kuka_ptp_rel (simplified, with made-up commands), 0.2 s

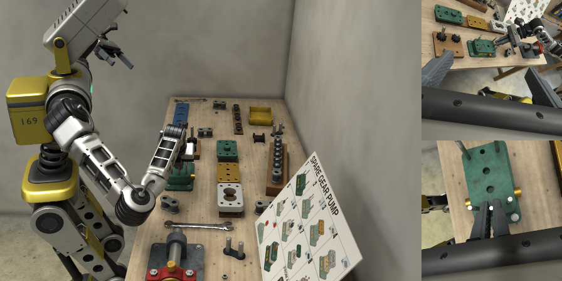R joints 42 47 -55 124 -112 71 -12, 374 -73 87, 15 53 -84, 97 -26 1, 6. L joints -23 50 85 143 -47 92 14, 218 272 350, 54 -70 -47, -59 -71 37, 110. Torso joints 421. Base. Camera 169 -1272 826, 23 85 -47, 97 -24 2

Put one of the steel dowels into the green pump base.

R: PTP_REL {A1 -0.72, A2 0.06, A3 -0.39, A4 -0.45, A5 -0.63, A6 -0.82, A7 -0.52}
R: GRIP(0.4)
L: PTP_REL {A1 0.00, A2 0.07, A3 0.00, A4 -0.03, A5 0.01, A6 -0.03, A7 0.03}
